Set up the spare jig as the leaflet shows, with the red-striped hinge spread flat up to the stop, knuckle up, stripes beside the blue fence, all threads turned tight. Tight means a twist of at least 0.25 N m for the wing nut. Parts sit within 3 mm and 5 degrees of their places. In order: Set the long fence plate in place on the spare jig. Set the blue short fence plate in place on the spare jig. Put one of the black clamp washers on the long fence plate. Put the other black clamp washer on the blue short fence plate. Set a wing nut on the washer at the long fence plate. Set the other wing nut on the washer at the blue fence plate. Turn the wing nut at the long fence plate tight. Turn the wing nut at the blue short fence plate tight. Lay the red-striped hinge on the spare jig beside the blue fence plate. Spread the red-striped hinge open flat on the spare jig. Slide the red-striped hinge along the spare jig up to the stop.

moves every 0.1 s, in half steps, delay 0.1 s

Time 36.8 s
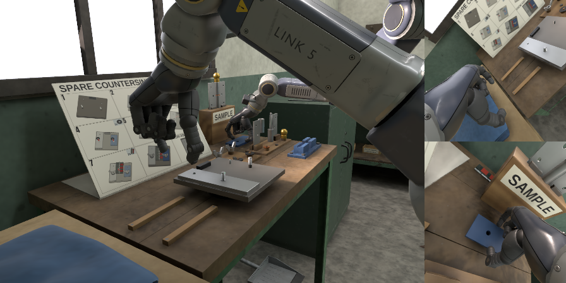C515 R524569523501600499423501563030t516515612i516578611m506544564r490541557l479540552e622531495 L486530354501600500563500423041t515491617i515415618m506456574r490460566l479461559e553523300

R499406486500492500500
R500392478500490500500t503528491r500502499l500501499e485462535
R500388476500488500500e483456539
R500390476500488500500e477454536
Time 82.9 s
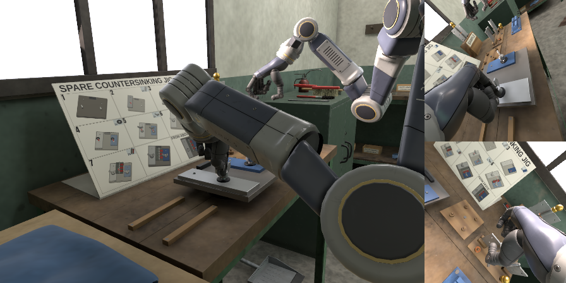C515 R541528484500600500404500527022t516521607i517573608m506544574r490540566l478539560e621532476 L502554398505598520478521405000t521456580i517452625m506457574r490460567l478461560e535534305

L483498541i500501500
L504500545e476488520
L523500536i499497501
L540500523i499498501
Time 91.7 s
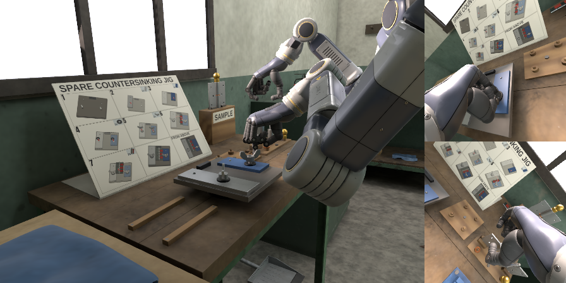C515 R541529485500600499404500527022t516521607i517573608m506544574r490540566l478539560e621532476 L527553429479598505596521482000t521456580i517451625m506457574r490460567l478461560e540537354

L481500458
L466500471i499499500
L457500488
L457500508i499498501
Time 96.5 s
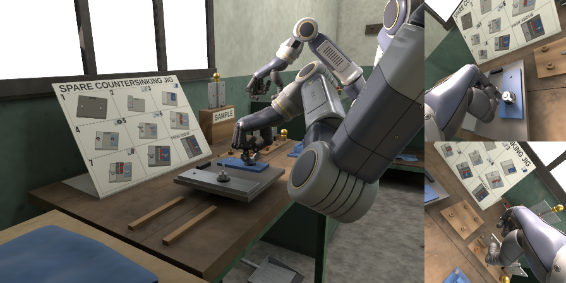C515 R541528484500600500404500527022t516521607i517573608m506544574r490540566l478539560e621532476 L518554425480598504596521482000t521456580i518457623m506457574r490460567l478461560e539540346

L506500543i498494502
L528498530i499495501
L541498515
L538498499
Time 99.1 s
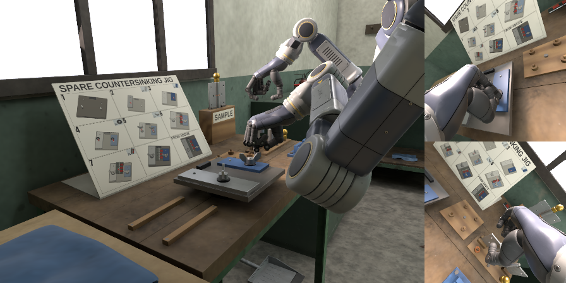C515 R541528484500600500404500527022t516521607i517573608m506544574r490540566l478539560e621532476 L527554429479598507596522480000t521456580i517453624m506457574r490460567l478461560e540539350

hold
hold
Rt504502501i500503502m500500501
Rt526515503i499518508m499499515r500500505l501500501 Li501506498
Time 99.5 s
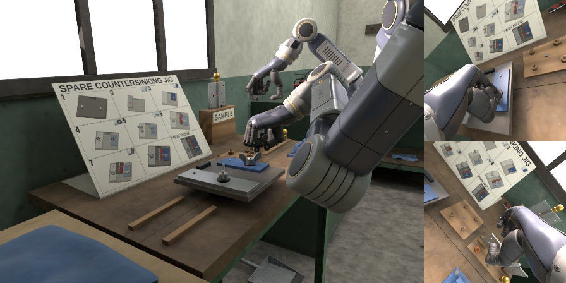C515 R541529485500600499404500527022t516521607i517573608m506544574r490540566l478539560e621532476 L527554429480598507596521481000t521456580i517454624m506457574r490460567l478461560e540539350

Rt544534496i501546505m497529545r499509535l500500516
Rt545552482i504556493m497581543r494551554l492521540 Li501505498
Rt523559470i508548481m499601512r493595530l481563536
Rt496551469i509525484m501574485r494587499l479577510
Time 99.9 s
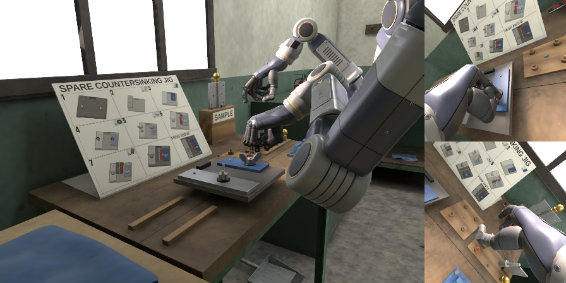C515 R541529485500600499404500527028t561552604i517618614m504574622r489551605l479541580e621532476 L526554429480598507596521481000t521456580i518454624m506457574r490460567l478461560e540539351

Rt486531480m501531482r498548482l488556488 L503498492
Rt490512492i502499502m500507495r500513491l498518490
Rt497495505i494477519m499480513r501494504l500504497 Li500504499
Rt495479513i491445530m499432516r502454516l502485509 Li500503499
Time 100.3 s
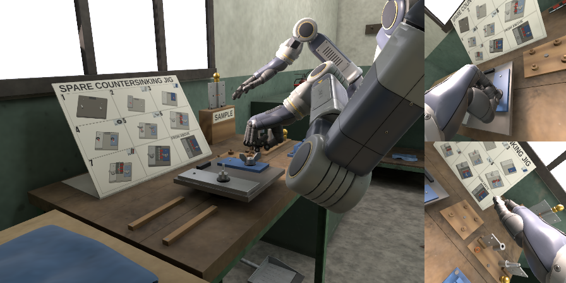C515 R541529485500600499404500527028t559602574i526642599m504648607r483638604l459616592e621532476 L526554429480598507596521481000t521456580i518454624m506457574r490460567l478461560e540539351

Rt485465513i492420522m501404482r505414495l511444508 Li500503499
Rt472457503i497435508m503425454r506418457l518425479
Rt471463497i501464498m502467455r505454451l514445461 Li500503499
Rt481477494i501490498m501493479r502489471l509481463
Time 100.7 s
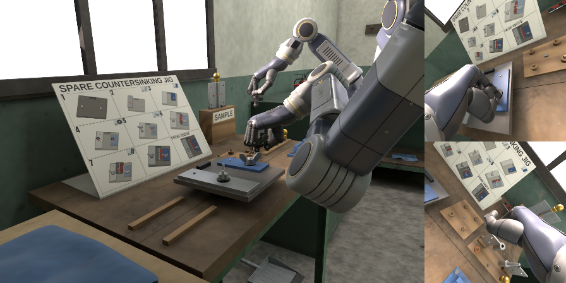C515 R541529485500600499404500527000t542569588i516564628m505550597r488551599l468557598e621532476 L527554429480598507596521481000t521456580i517453624m506457574r490460567l478461560e540539351

Rt491490496i500497499m500499493
Rt496496496i500496499r500500494l501500494
R494496501502500500500t497497498i500495499m500500499 L500494496
R481494510508498501500i500496499 L500484504
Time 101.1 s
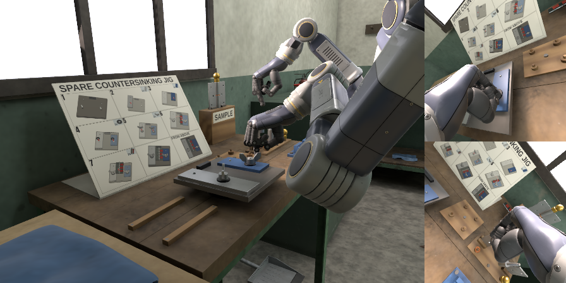C515 R541529485500600500404500527000t523546582i517552626m506544575r490540569l477538561e621532476 L527554429480598507596521481000t521456580i517453624m506457574r490460567l478461560e540539351

R462492525514494501500 L493470493500502500500
R442490543522492502500i500499500 L481458468498508498500i500501500
R427488552526492502500 L465458439498514496500i499499500
R423486554528490504500 L457468418499520494500e499518418
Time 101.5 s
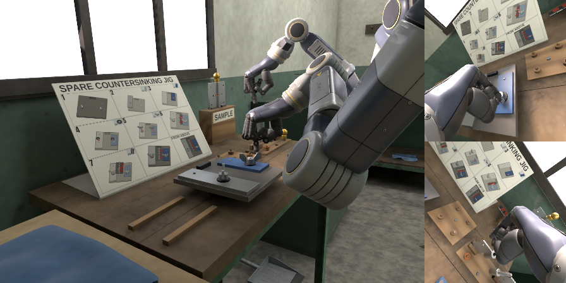C515 R533527491499600509403497523000t521544580i517548625m506544575r490540566l478538560e616528481 L525549427480598506595520478000t521456580i518455624m506457574r490460567l478461560e539538350

R421488554528490504500 L453476410497522494500i500499501
R421492556526492504500e462464525 L455478408497522494500
R423502554522494502500 L455478410497522494500i500498501
R426514550516496501500 L453478410496522496500i499497501
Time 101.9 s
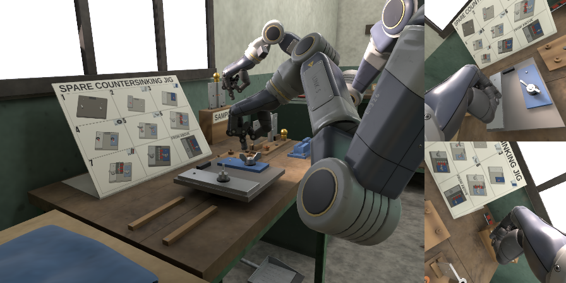C515 R515525504497596528401492515000t521544580i517548625m506544575r490540566l478538560e608520487 L515543409486599507592515463000t521456580i518455624m506457574r490460567l478461560e541542332

R426526544508496501500 L453478410494522496500e529508444
R429534538502498500500 L453478408495522494500e514500451
R433540535498500500500 L453480408495524494500e506496456
R435544533496502498500 L453480408494524496500e496492457
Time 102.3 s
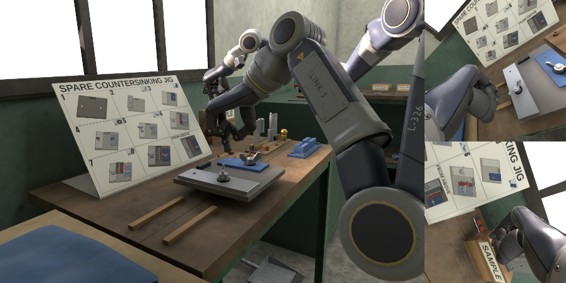C515 R499530515497594534401492512000t521544580i517548625m506544575r490540566l478538560e597515489 L505538390492599506584510447000t521456580i517452625m506457574r490460567l478461560e548544319

R439544529 L453478410494522496500e486484457
R444546525498500500500 L453478410495522494500e478478456
R450550522 L455478412495522494500e474474456
R456552518502502502500 L457478414496522496500e472472455
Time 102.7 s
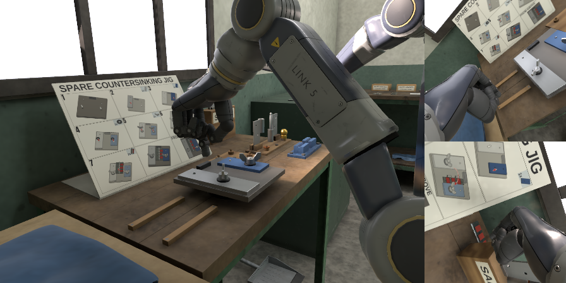C515 R485540522499595531401495513000t521544580i517548625m506544575r490540566l478538560e586510487 L494534370497600503574505433000t521456580i517452625m506457574r490460567l478461560e546541310

R465552513504502502500 L464482427496518498500
R471552510506500502500 L476488448496512498500
R473550508506500504500 L488492471498508498500
R475550506506500504500 L495496490
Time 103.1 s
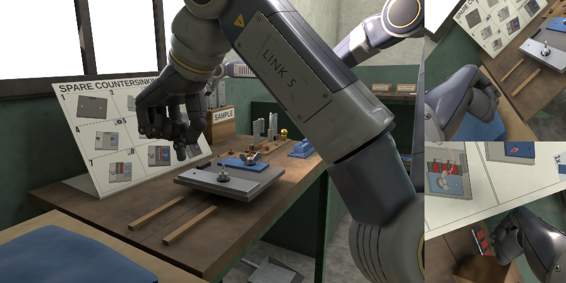C515 R476552525499594533401494513000t521544580i517548625m506544575r490540566l478538560e577509483 L486530355500600500565501424000t521456580i517452625m506457574r490460567l478461560e542537302

R477546506506500502500 L500498498
R482538504506500502500
R486528505
R488524503504500502500
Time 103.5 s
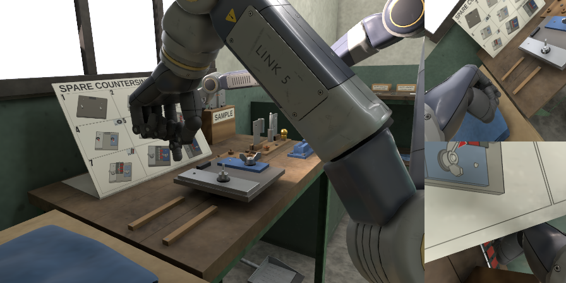C515 R471562527497593537401492513000t521544580i517548625m506544575r490540566l478538560e571509478 L486530353500600500564500423000t521456580i517452625m506457574r490460567l478461560e541536301

R492516501
hold
hold
hold
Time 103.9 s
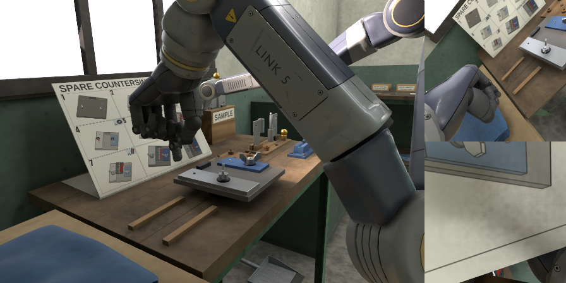C515 R469566528496592538401491513000t521544580i517548625m506544575r490540566l478538560e567508476 L486530353500600500564500423000t521456580i517452625m506457574r490460567l478461560e541536301

hold
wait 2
R504498500
hold
hold
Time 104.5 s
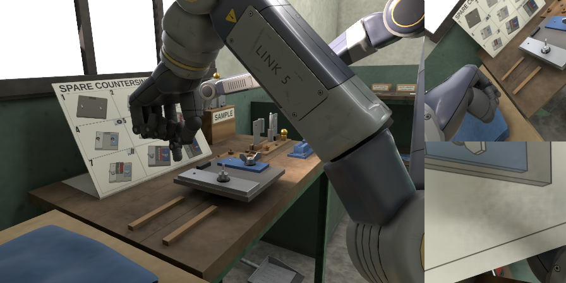C515 R469566528496592538401491513000t521544580i517548625m506544575r490540566l478538560e567508476 L486530353500600500564500423000t521456580i517452625m506457574r490460567l478461560e541536301

hold
R504500498
R506506500
R508510501500500502500
R506508499
R504506498
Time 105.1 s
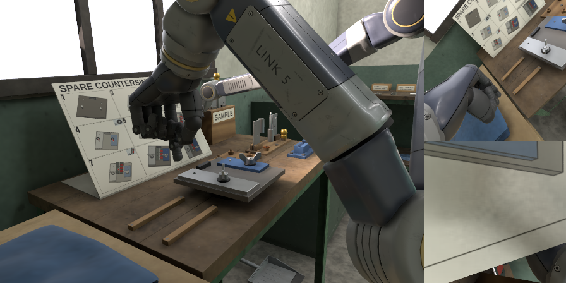C515 R469567528496592538401490513000t521544580i517548625m506544575r490540566l478538560e567508476 L486530353500600500564500423000t521456580i517452625m506457574r490460567l478461560e541536301

R504508498i500499500
hold
hold
R506506497i500501500
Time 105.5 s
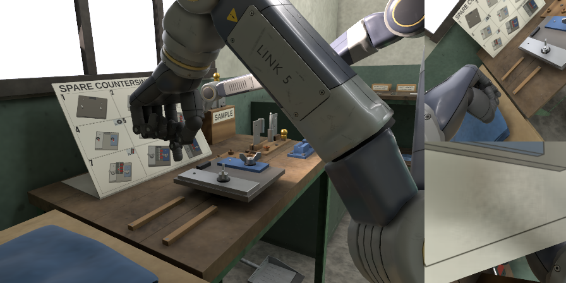C515 R469567528495592539401489513000t521544580i517547624m506544575r490540566l478538560e567508475 L486530353500600500564500423000t521456580i517452625m506457574r490460567l478461560e541536301

R508508495
R511506491498502500500i500502501
R513506487496504502500i500501500
R517506483494504501500i500502501
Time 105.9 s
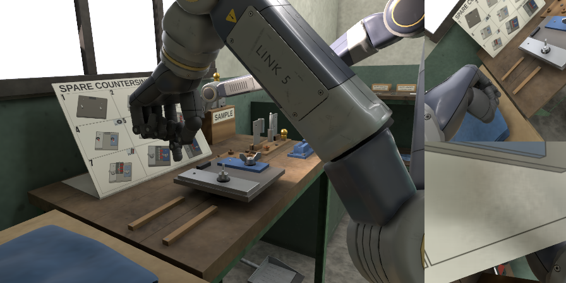C515 R469567528495592539401489513000t521544580i517547624m506544575r490540566l478538560e569509476 L486530353500600500564500423000t521456580i517452625m506457574r490460567l478461560e541536301

R520508480492506501500i500502501
R522508480492506503500
R524508478492506505500
R528508476492508505500i500498499
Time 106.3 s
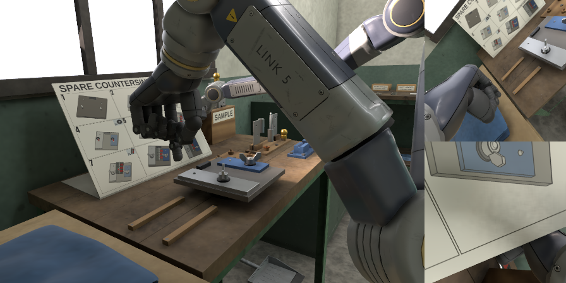C515 R472567524493594535402486517000t521544580i517551626m506544575r490540566l478538560e574514478 L486530353500600500564500423000t521456580i517452625m506457574r490460567l478461560e541536301

R530508476490508505500i500497499
R528506478489506507500i500497499
R526498480491508507500i500498500
R528500480491510507500
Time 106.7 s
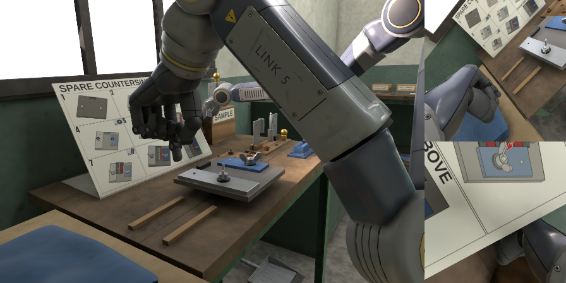C515 R477569519490595529404483523000t521544580i517549625m506544575r490540566l478538560e583521477 L486530353500600500564500423000t521456580i517452625m506457574r490460567l478461560e541536301

R524502480491510507500
R519504484492512505500
R515504487494510503500
R511502491496508502500
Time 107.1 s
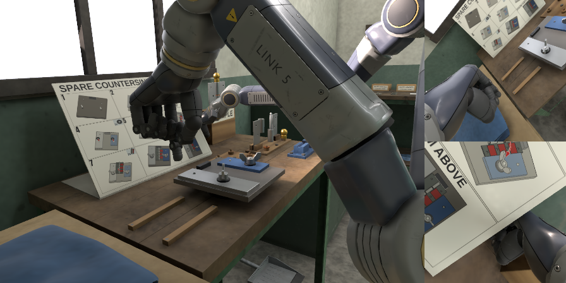C515 R482569515487596523407480532000t521544580i517546624m506544575r490540566l478538560e589527475 L486530353500600500564500423000t521456580i517452625m506457574r490460567l478461560e541536301

hold
R502500498500500500500i500502501
hold
hold
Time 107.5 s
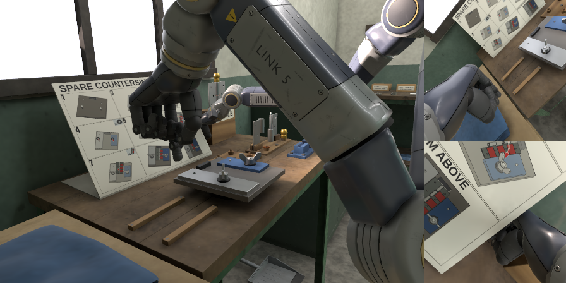C515 R483569514487597522409479535000t521544580i517547624m506544575r490540566l478538560e590529474 L486530353500600500564500423000t521456580i517452625m506457574r490460567l478461560e541536301

Ri500503501r500500503
hold
Rr499500503
Ri501503501r499500503
Rr499501503
Rr499501504
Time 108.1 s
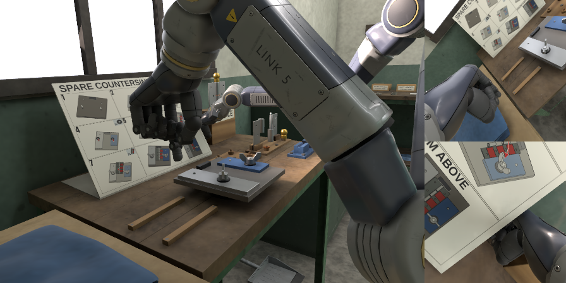C515 R483569514487597522409479535000t521544580i518548625m506544575r489540570l478538560e590528474 L486530353500600500564500423000t521456580i517452625m506457574r490460567l478461560e541536301

Rr499501504
Rr499501504
Rr500501504
Rr500501504
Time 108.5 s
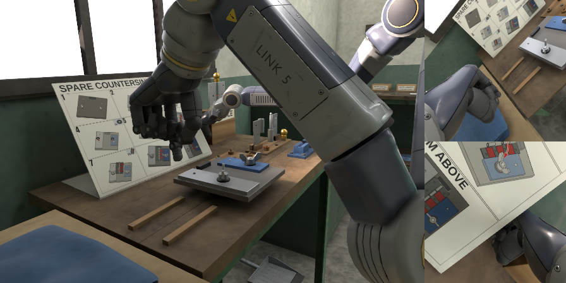C515 R483569514487597522409479535000t521544580i519549625m506544575r488541575l478538560e590528474 L486530353500600500564500423000t521456580i517452625m506457574r490460567l478461560e541536301

Rr500501504
Rr500502504
Rr500506510
R500496498498500496500r500506509
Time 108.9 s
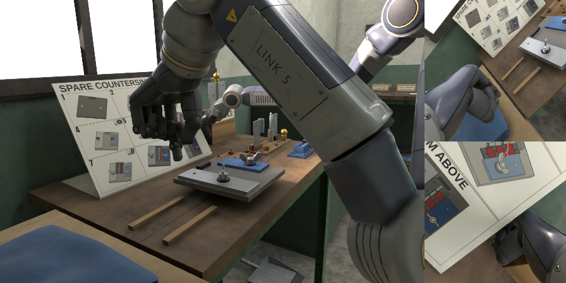C515 R483569514487597522409479535000t521544580i519549625m506544575r488542580l478538560e590528474 L486530353500600500564500423000t521456580i517452625m506457574r490460567l478461560e541536301

R500488498499500490500r501507509
R498484504497502486500r501508509
R495486508497502484500r500509508
R496488506497500486500r500510508
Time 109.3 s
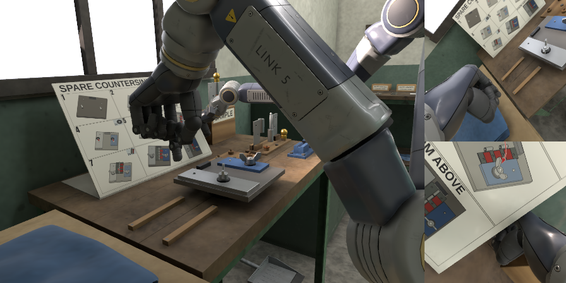C515 R483568514493598521408486536000t521544580i519550625m506544575r489551592l478538560e587526476 L486530353500600500564500423000t521456580i517452625m506457574r490460567l478461560e541536301

R498490504497500488500r500511507
R500492502499500492500r500511507
Rr499512506
Rr499512505
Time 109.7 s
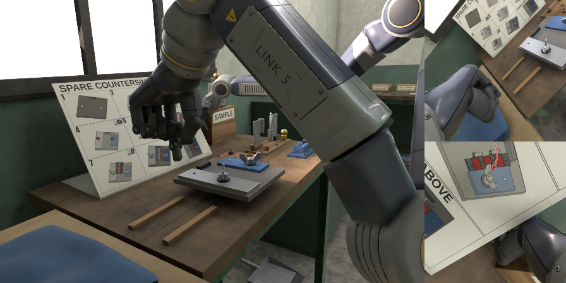C515 R482566515502598519407495537000t521544580i519550625m506544575r489564602l478538560e582521477 L486530353500600500564500423000t521456580i517452625m506457574r490460567l478461560e541536301

Rr500510504
Ri503506502r500493503
Ri503506501r500493504
Ri503505501r500503504
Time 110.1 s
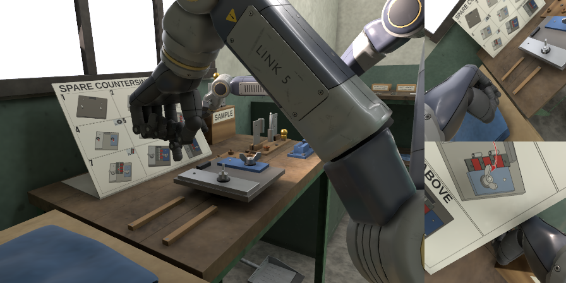C515 R482566515503598519407495536000t521544580i519552626m506544575r488575609l478538560e581521477 L486530353500600500564500423000t521456580i517452625m506457574r490460567l478461560e541536301

Ri501501500r500514503
Ri500496498r500515503
Ri499495498r500510503
Ri499496498r500506503
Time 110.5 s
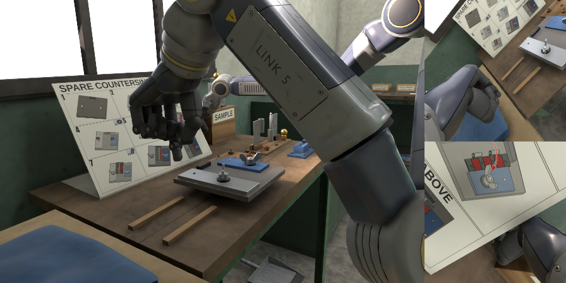C515 R482566515503598519407495536000t521544580i522555626m506544575r488582613l478538560e581521477 L486530353500600500564500423000t521456580i517452625m506457574r490460567l478461560e541536301

Ri499496497r500505502
Ri500496497r500506502
Ri500495497r500506502
Ri500495496r500505502
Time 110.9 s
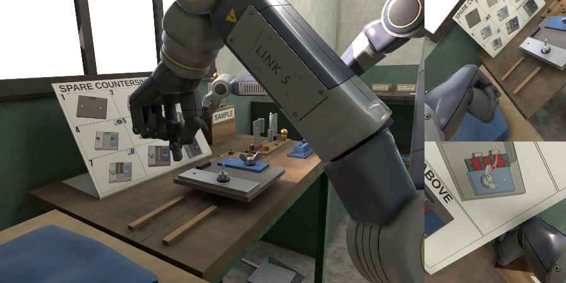C515 R482566515503598519407495536000t521544580i521548622m506544575r488590617l478538560e582521477 L486530353500600500564500423000t521456580i517452625m506457574r490460567l478461560e541536301

Ri499495496r500505501
Ri499496496r500505501
Ri500496496r500506501
R502500498i500496496r500505501
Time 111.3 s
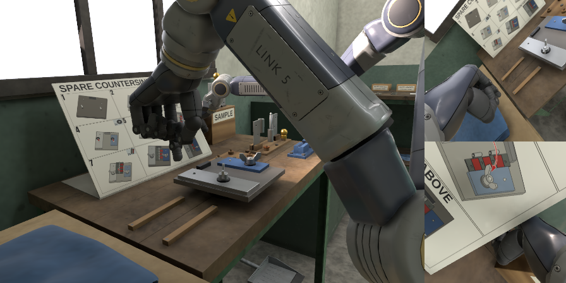C515 R482566515503598519407495536000t521544580i520542618m506544575r488598619l478538560e581521477 L486530353500600500564500423000t521456580i517452625m506457574r490460567l478461560e541536301

R502502498i499497496r500505501
Ri499497496r499505500
R502502500i500497496r499506500
R502504500i500497496r499506500
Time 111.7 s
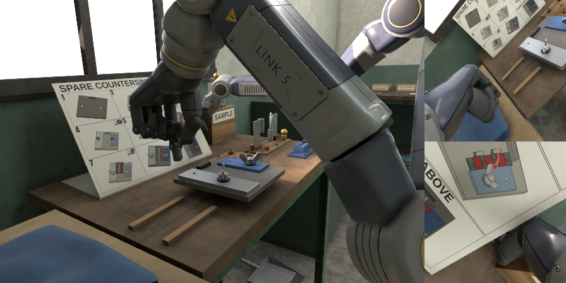C515 R482567515503598519407495536000t521544580i519537612m506544575r487605620l478538560e582521477 L486530353500600500564500423000t521456580i517452625m506457574r490460567l478461560e541536301

R502504498i500498496r500505500
R502504498i500498496r500505499
Ri500499496
R502500500i500498495
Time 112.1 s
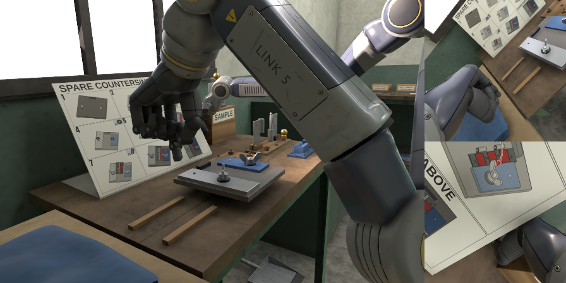C515 R482568515503598519407495536000t521544580i519534607m506544575r487612620l478538560e581521477 L486530353500600500564500423000t521456580i517452625m506457574r490460567l478461560e541536301

Ri500498495
Ri500498495
Ri500498494
R500500498500502502500i500497494
R498506498498504506500i500497494
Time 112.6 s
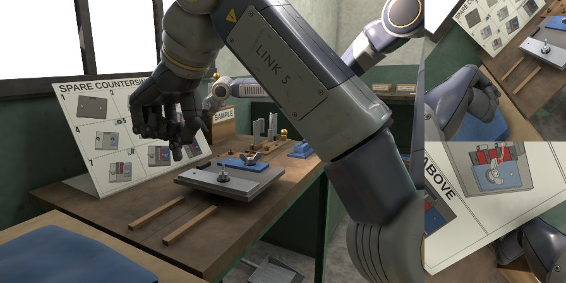C515 R482568515503598519407495537000t521544580i520535603m506544575r487614619l478538560e581521477 L486530353500600500564500423000t521456580i517452625m506457574r490460567l478461560e541536301

R498512498497508508500i500496493
R500510500
R500508500500502502500
R502506500
